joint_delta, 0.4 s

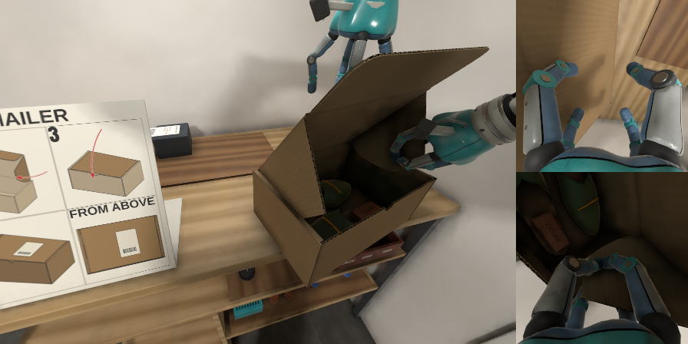R joints 54 39 -60 91 56 -49 73, 563 -91 955, 45 46 -77, 89 -31 33, 0, tips 0 -7 121, 8 0 122, 0 7 122, -7 0 122. L joints 90 21 -73 65 -93 93 159, 531 46 1075, 5 8 -100, -14 99 7, 81, tips 0 47 124, 46 0 123, 0 -47 124, -47 0 123. Torso joints 543. Base. Head 24 36. Camera 156 35 1153, 74 33 -59, 41 -91 0

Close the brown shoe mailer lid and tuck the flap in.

R507507489487512516440499t500515489i471501477m500472476r528501476 L495491496508496493516499i500500500m500500500r500500500 B500500500
